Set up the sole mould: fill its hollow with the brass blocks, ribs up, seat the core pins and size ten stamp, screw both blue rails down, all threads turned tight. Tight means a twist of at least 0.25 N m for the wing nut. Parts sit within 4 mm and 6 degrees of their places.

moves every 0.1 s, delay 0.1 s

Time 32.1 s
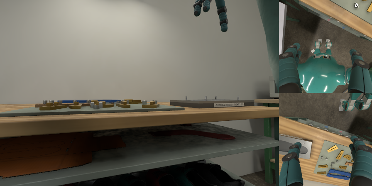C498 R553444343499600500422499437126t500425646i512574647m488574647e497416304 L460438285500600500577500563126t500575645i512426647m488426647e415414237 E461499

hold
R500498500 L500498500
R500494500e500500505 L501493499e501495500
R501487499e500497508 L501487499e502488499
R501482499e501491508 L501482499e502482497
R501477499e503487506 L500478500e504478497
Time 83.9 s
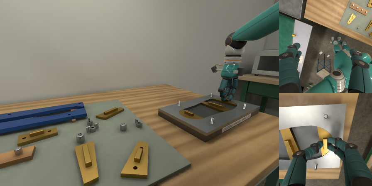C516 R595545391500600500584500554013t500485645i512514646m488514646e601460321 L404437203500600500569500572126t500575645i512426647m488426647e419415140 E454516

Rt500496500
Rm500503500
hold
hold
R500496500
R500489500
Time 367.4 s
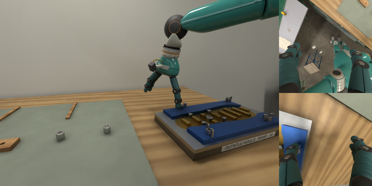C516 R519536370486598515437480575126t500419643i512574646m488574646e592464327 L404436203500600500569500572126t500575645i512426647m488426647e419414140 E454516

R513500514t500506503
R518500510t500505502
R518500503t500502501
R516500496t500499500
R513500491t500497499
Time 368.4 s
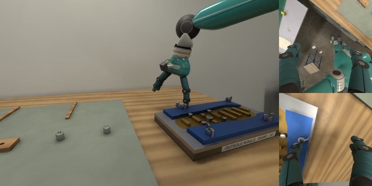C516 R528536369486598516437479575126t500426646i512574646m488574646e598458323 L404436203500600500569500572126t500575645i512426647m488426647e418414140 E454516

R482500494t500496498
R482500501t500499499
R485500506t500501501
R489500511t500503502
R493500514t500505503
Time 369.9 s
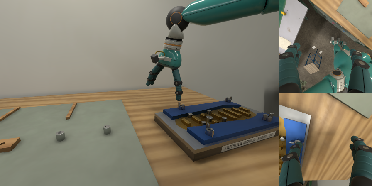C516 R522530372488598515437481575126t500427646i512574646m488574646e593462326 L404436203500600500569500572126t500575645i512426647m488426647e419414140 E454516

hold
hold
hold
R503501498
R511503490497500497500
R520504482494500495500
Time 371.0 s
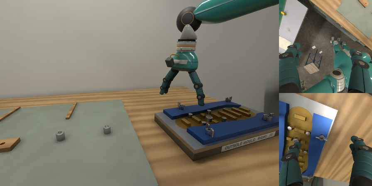C516 R536533360499600501435498576126t500425645i512574646m488574646e599456322 L404436203500600500569500572126t500575645i512426647m488426647e419414140 E454516

R502500498499500499500
hold
hold
hold
Rt500499498i500497500m500497500
Rt500511504i500484505m500484505
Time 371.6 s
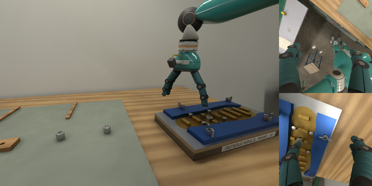C516 R537533358500600499435500576126t500425645i512574647m488574646e599455321 L404436203500600500569500572126t500575645i512426647m488426647e419414140 E454516

Rt500525507i500480505m500480505
Rt500525507i500480504m500480504
Rt500522504i500480503m500480503
Rt500514501i500480501m500480501
Rt500511500i500480500m500480500
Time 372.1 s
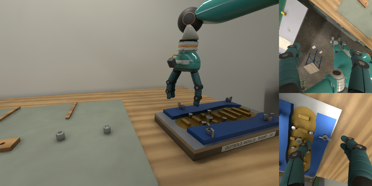C516 R537533358500600500435500576077t500453653i512547652m488547652e599455321 L404436203500600500569500572126t500575645i512426647m488426647e419414140 E454516

Rt500509499i500485499m500485499
Rt500509498i500489498m500489498
Rt500510498i500492498m500492498
Rt500510496i500494497m500494497
Rt500510496i500495497m500494497
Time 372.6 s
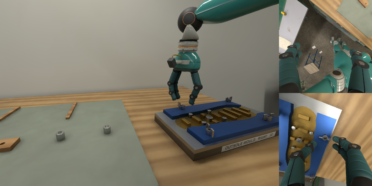C516 R537533358500600500435500576040t500469650i512526650m488526650e599455321 L404436203500600500569500572126t500575645i512426647m488426647e419414140 E454516

R500501500t500510496i500493497m500493497
R500504500i500495498
R500508499m500497499
R500510499
R500511500
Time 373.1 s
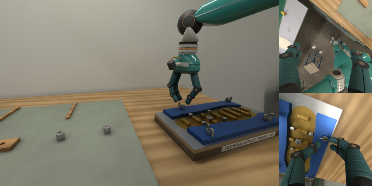C516 R537536358500600500435500576022t500480646i512519647m488519647e599456322 L404436203500600500569500572126t500575645i512426647m488426647e419414140 E454516

R500511500
R500509500
hold
R500501500
hold
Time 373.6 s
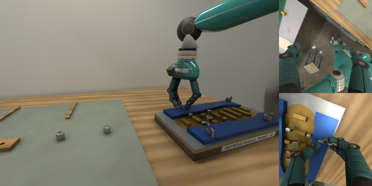C516 R537539358500600499435500576022t500480646i512519647m488519647e598458322 L404436203500600500569500572126t500575645i512426647m488426647e419414140 E454516

hold
R500500500501503500500t500503499i500498499m500498499
R500500500501508500500t500512496i500491497m500491497
R501500500500516500500t500504499i500498499m500498499
R501500499500526500500t500510496i500492498m500492498
R501500499500536500500t500516493i500488496m500489496
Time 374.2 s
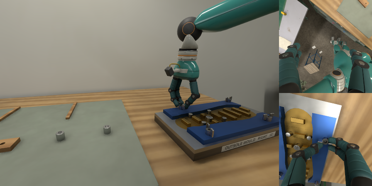C516 R537539358500600500449500586013t500485645i512515646m488514645e599458322 L404436203500600500569500572126t500575645i512426647m488426647e419414140 E454516

R501500498500543501500t500510496i500492498m500494498
R500500498500547501500t500510496i500491497m500497499
R500500499500547500500
R500500499500547500500i500490496m500499500
R500500499501547500500e498494500
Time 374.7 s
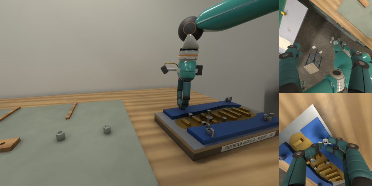C516 R537539356500600500535500594006t500487644i512514646m488506643e599457322 L404436203500600500569500572126t500575645i512426647m488426647e419414140 E454516

R500500499501544500500
R500500500500539500500t500508497i500492498m500501501
R500500500500534500500m500502501
R500500500500530500500t500507498i500493498m500502501
R500500500500525500500t500506498i500494498m500502501
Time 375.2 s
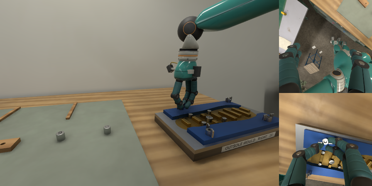C516 R537540356500600500586500550007t500487644i512514646m488507644e599456322 L404437203500600500569500572126t500575645i512426647m488426647e419414140 E454516

R500500500500519500500i500495498m500502501
R501500500500511500500t500504499i500496499m500503501
R501500500500505500500t500503499i500497499m500503501
Rt500502499i500498499m500503501
hold
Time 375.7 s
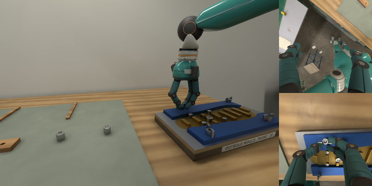C516 R536540356500600500594500535009t500486645i512514646m488510645e599456322 L404437203500600500569500572126t500575645i512426647m488426647e419414140 E454516

Rt500501500i500498500m500502501
Rt500502500
Rt500504499i500497499m500499500
Rt500503499i500498499m500499500
R501501500500501499500t500502499i500499499m500501500
R501501500500497499500t500488505i500513504m500515505
R501500501500492500500t500460506i500537506m500537506
R501499501500490500500t500445502i500548503m500555501
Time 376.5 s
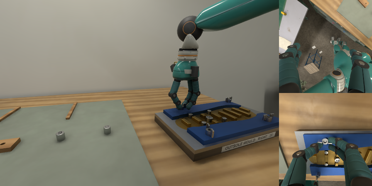C516 R537539356500600501591500541035t500474650i512525651m488527651e599456322 L404437203500600500569500572126t500575645i512426647m488426647e419414140 E454516

R500497501500489500500t500449495i500544497m500541498
R500488500500490500500i500532493m500529494
R500475500500492500500i500517495
R499460500500495500500
R499448500t500499500i500502500
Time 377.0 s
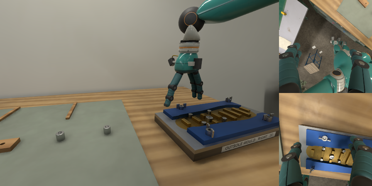C516 R537532356500600501584500555126t500424645i512573647m488572647e599453321 L404437203500600500569500572126t500575645i512426647m488426647e419414140 E454516

R499439500t500501500
R500438500
R501444500i500499500
R503454500
R512467501499500500500
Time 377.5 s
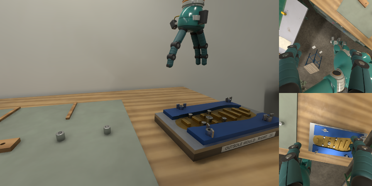C516 R537499356500600501583499556126t500425645i512574647m488574646e601445317 L404437203500600500569500572126t500575645i512426647m488426647e419414140 E454516

R523477503
R533487504
R537496503
R531500503
R521500502
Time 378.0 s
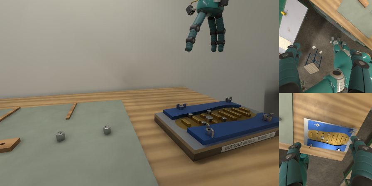C516 R552493358500600500583500556126t500425645i512574647m488574646e606438308 L404437203500600500569500572126t500575645i512426647m488426647e419414140 E454516

R510501502
R503500501
hold
hold
hold
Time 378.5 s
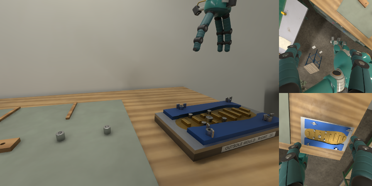C516 R555493358500600500583500556126t500425645i512574647m488574646e608435304 L404437203500600500569500572126t500575645i512426647m488426647e419414140 E454516

hold
hold
hold
hold
hold
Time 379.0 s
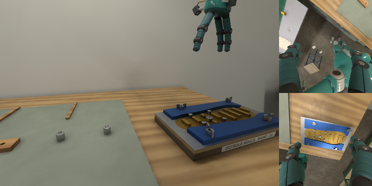C516 R555493358500600500583500556126t500425645i512574647m488574646e608435304 L404437203500600500569500572126t500575645i512426647m488426647e419414140 E454516

done
